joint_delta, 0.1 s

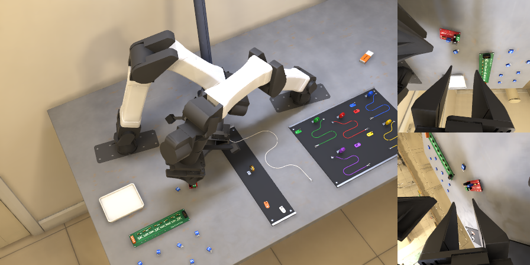R joints 81 17 119 67 143 27, 215 -121 60, 75 -36 -56, -51 23 -83, 30. L joints 63 50 36 76 80 -35, 284 -151 101, -2 -34 -94, 99 -16 4, 40. Camera 849 -293 1136, -55 16 -82, 31 95 -2

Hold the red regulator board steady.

done
